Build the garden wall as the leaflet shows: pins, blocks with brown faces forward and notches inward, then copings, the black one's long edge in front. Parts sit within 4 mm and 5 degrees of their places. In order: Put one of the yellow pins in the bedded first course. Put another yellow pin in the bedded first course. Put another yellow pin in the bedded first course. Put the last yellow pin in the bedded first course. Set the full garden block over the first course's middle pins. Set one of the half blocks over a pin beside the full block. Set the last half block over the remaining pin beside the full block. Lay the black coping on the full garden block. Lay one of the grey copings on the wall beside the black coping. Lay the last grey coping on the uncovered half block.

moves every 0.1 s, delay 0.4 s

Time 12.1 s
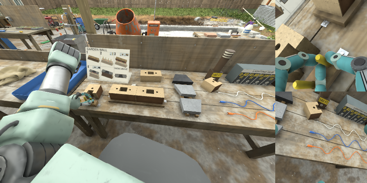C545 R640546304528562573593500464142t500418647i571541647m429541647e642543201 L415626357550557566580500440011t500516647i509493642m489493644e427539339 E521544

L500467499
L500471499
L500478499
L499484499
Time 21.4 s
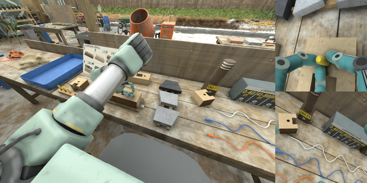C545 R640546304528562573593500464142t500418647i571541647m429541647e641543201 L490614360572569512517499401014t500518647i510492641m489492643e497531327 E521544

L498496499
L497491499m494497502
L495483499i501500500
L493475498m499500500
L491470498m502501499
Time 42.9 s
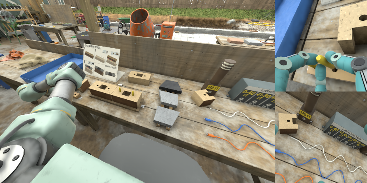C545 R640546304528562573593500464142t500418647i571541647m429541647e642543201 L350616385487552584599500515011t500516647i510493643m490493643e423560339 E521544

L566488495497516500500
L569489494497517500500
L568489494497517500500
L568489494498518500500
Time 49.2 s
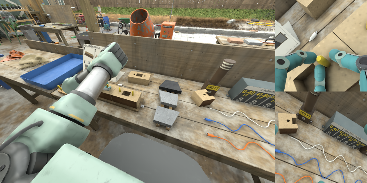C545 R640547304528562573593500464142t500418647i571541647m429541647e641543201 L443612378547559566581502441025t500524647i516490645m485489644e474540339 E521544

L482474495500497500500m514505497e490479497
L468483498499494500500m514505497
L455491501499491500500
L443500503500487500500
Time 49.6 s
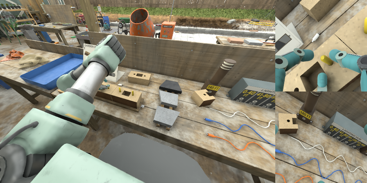C545 R640546304528562573593500464142t500418647i571541647m429541647e641543201 L442606376547559566581502441041t500524646i519489646m465483649e473534338 E521544

L436505505500486500500
L432507505501484500500
L430507506501484500500
L430508505501484500500e463528507
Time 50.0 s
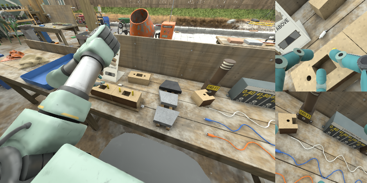C545 R640546304528562573593500464142t500418647i571541647m429541647e641543201 L431599375542560568585501447032t500524646i520489646m478488646e464529339 E521544

L431508506501484500500e463529505
L431508506502484500500
L431508506502484500500
L431508505503484500500
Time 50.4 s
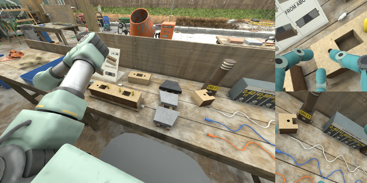C545 R640546304528562573593500464142t500418647i571541647m429541647e641543201 L408602378529559575593501463031t500524646i520489646m479488646e452537342 E521544

L431508505503484500500
L431508506503484500500
L432508506503484500500
L433508506504484499500
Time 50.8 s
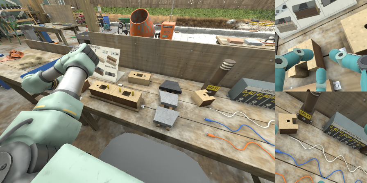C545 R640547304528562573593500464142t500418647i571541647m429541647e642543201 L385605380515558580598502481031t500524646i520489646m479488646e438547343 E521544

L435509506504485499500
L442511506504487500500
L452515506503489500500
L468521506503492500500
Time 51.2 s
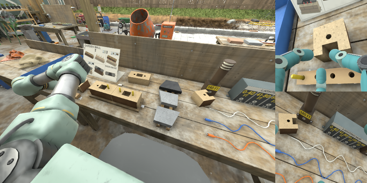C545 R640547304528562573593500464142t500418647i571541647m429541647e642543201 L361608383501556583600501498031t500524646i520489646m479488646e425556340 E521544

L481525507502495500500
L491528507
L496527506
L499524505
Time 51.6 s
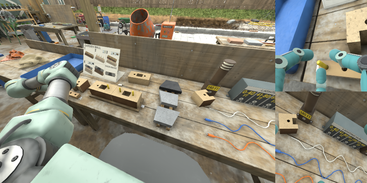C545 R640546304528562573593500464142t500418647i571541647m429541647e642543201 L342613385489552585599500513031t500524646i520489646m479488646e414561336 E521544

L500520504
L500514502
L500508501
L500503500
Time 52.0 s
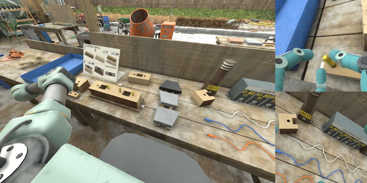C545 R640547304528562573593500464142t500418647i571541647m429541647e642543201 L338621388487551585599500516031t500524646i520489646m479488646e411565334 E521544

hold
hold
hold
hold
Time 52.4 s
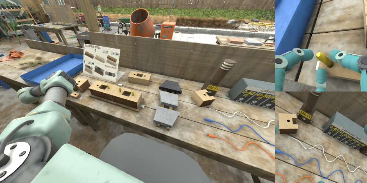C545 R640547304528562573593500464142t500418647i571541647m429541647e642543201 L338627389486551585599500516031t500524646i520489646m479488646e410569333 E521544

hold
L501498499
L502498498
hold
hold
L500498499
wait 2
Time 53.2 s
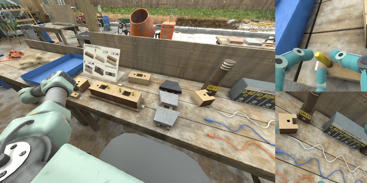C545 R640547304528562573593500464142t500418647i571541647m429541647e642543201 L338627389486551585599500516031t500524646i520489646m479488646e410569333 E521544

Lt500498501i498501501m502501501
Li496502499m504502499
hold
Lt500498500i496502498m504502498
Lt500497500i496502498m504502498
Li496502498m504502498
Lt500497500i496502498m504502498
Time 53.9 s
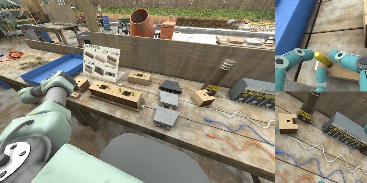C545 R640547304528562573593500464142t500418647i571541647m429541647e642543201 L338627389486551585599500516027t500522647i518490646m481489646e410569333 E521544

Lt500496500i496502498m504502498
Lt500496499i496502498m504502498
Lt500495499i496503498m504502498
Lt500494498m504502498
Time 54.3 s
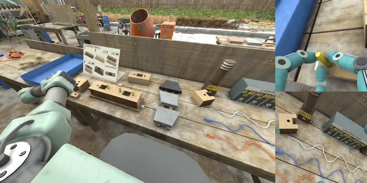C545 R640547304528562573593500464142t500418647i571541647m429541647e642543201 L338627389486551585599500516017t500519647i513492644m486492644e410569333 E521544

Lm503503498
Lt500494497
hold
L500496499
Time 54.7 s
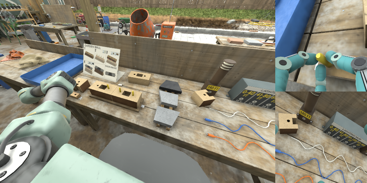C545 R640547304528562573593500464142t500418647i571541647m429541647e642543201 L338627389486551585599500516012t500517647i511493643m490493642e410569333 E521544

L500493499
L500486499
L501480499
L501472499
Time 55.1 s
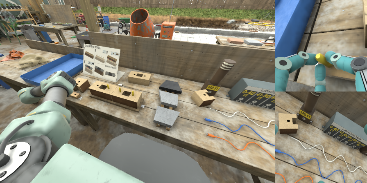C545 R640547304528562573593500464142t500418647i571541647m429541647e642543201 L338627389486551585599500516011t500516647i510493643m491493642e410569333 E521544

L501468499
L502465499
L507466499500501500500
L518470498499503500500e518483509
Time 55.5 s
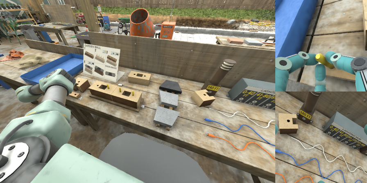C545 R640547304528562573593500464142t500418647i571541647m429541647e642543201 L338623389486551585599500516011t500516647i510493643m491493642e411567333 E521544

L532475498498506500500e528487512
L548482498498509500500e536487514
L560487498498511500500e543488515
L567489497498513500500
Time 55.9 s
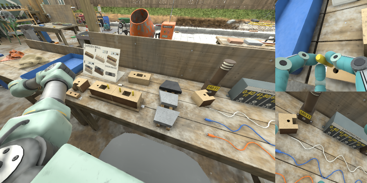C545 R640547304528562573593500464142t500418647i571541647m429541647e642543201 L340611389487552585599500515011t500516647i510493643m491493642e414559336 E521544

L569490497498513500500
L569491496498513500500
L569491497498513500500
L570491497498514500500
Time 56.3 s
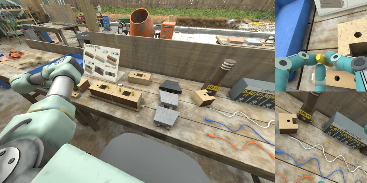C545 R640546304528562573593500464142t500418647i571541647m429541647e642543201 L359606388497554584600501504011t500516647i510493643m491493642e427554341 E521544

L570491497498514500500
L569491497498514500500
L568491497498514499500
L565491497499513499500
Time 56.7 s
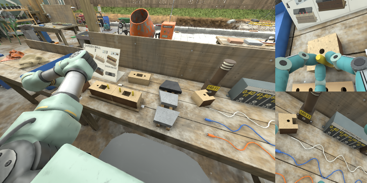C545 R640547304528562573593500464142t500418647i571541647m429541647e642543201 L382604387509556583599501489011t500516647i510493643m491493642e443548343 E521544

L560492497499512499500
L546494498499509500500
L532496498499507500500
L516498499
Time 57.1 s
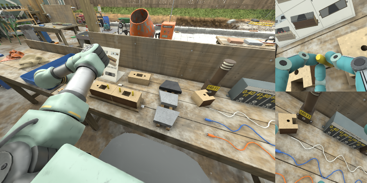C545 R640547304528562573593500464142t500418647i571541647m429541647e641543201 L406601387521557579596501473011t500516647i510493643m491493642e458542342 E521544

L506499499
hold
L499499499
hold
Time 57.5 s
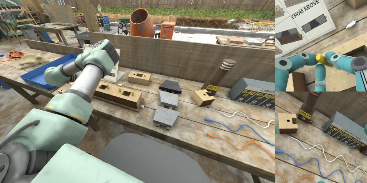C545 R640547304528562573593500464142t500418647i571541647m429541647e641543201 L419599386528558576594501465011t500516647i510493643m491493642e467539341 E521544

hold
hold
L498499499
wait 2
L498499499
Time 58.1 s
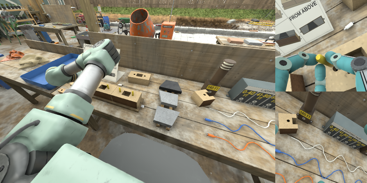C545 R640547304528562573593500464142t500418647i571541647m429541647e641543201 L420599386529558576594500465011t500516647i510493643m491493642e467539341 E521544

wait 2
L499502499
L499504499500501501500
L499509499499502502500
L499511499499502503500
L500513499498502503500e503511501
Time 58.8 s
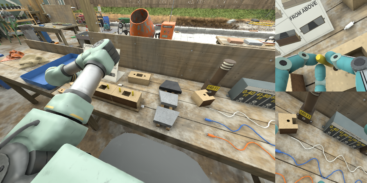C545 R640547304528562573593500464142t500418647i571541647m429541647e641543201 L420599386529558576594500465011t500516647i510493643m491493642e467539341 E521544

L500514499e503511501
L500516499e502512501
L499518499500500501500
L498521499
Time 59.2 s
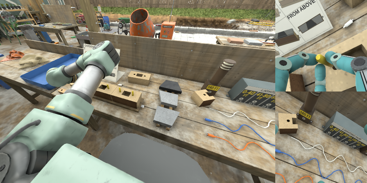C545 R640547304528562573593500464142t500418647i571541647m429541647e641543201 L419603386529560575593502463011t500516647i510493643m491493642e467542341 E521544

L498522500
L498520500
L499514500
L499508499
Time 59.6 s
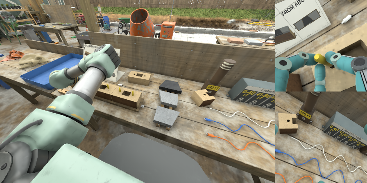C545 R640546304528562573593500464142t500418647i571541647m429541647e641543202 L420607386528561574592503462010t500516647i510493643m492493641e467545342 E521544

Lt500496498
Lt500497499
Lt500498499m499502500
hold
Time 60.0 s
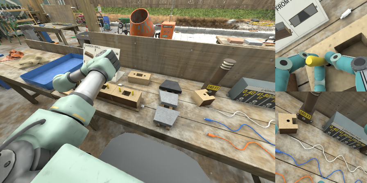C545 R640546304528562573593500464142t500418647i571541647m429541647e641543202 L420613386528561574592504462009t500515646i509494642m492492641e467549342 E521544

Lt500499499
L499500500499500500500t500499500m499503500
L500498500497500500500
L500496501492499501500
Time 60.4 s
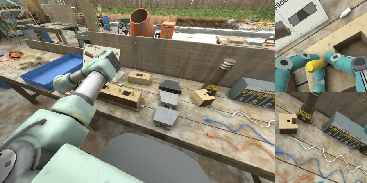C545 R640546304528562573593500464142t500418647i571541647m429541647e641543202 L420613386528561574592504462008t500515646i509494642m493492641e467550342 E521544

L501494502487499502500
L501494503483498504500
L502494504481498505500i498502498m501502499
L501496503483498504500t500499499
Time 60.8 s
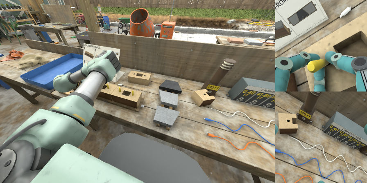C545 R640546304528562573593500464142t500418647i571541647m429541647e641543202 L420613386528562573592504462009t500516647i509495642m493493641e468549342 E521544

L500497502487498504500
hold
L499499500497499501500
hold
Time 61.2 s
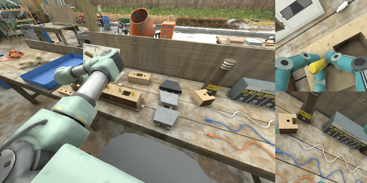C545 R640546304528562573593500464142t500418647i571541647m429541647e641543201 L420612387523577560593500463008t500517647i508495641m492493641e473548340 E521544

hold
hold
L499498499496497500500
L499497500491495500500
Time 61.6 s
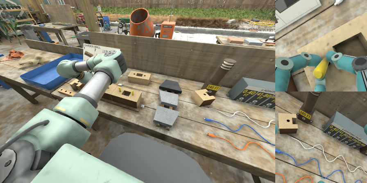C545 R640546304528562573593500464142t500418647i571541647m429541647e641543201 L420612387520582553594500465008t500517647i508496641m492494641e474548340 E521544

L499496501487493500500
L498497501487492500500
L498498500491494500500
hold
hold
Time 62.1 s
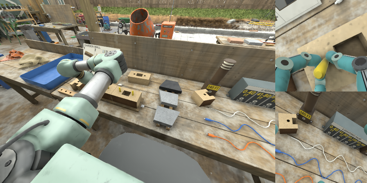C545 R640546304528562573593500464142t500418647i571541647m429541647e641543201 L420612387519584551595498467008t500517647i508496641m492494641e475548340 E521544

hold
L499500499
L499502499
L499504499
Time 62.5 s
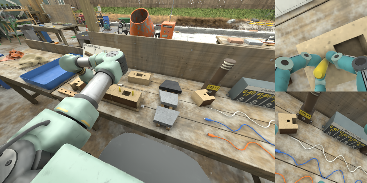C545 R640546304528562573593500464142t500418647i571541647m429541647e641543201 L420612387516590541597495475008t500517647i508496641m492494641e476549340 E521544

L499506499
L499506499e498504501
L499507499
L499505499
L499505499
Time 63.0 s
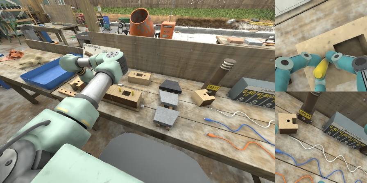C545 R640546304528562573593500464142t500418647i571541647m429541647e641543201 L420613387516590541597495475008t500517647i508496641m492494641e476550340 E521544

hold
L499502499499500500500
Lt500499500m500502500
hold
